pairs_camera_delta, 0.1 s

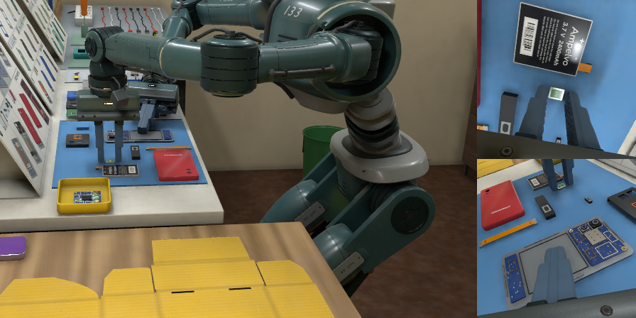R -200 -66 1521, -12 71 -69, -99 -9 7, 0. L -242 -8 1361, -4 93 35, -98 3 -18, 21. Base. Camera 487, 5 -94 -34

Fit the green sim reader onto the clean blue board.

R: position x=-1 y=+13 z=+7 rotation rx=+2.2 ry=+0.6 rz=-0.8 | L: position x=-1 y=+3 z=+1 rotation rx=+0.0 ry=+0.0 rz=-0.1 | base forward=+0 left=+0 turn_left=+0.0
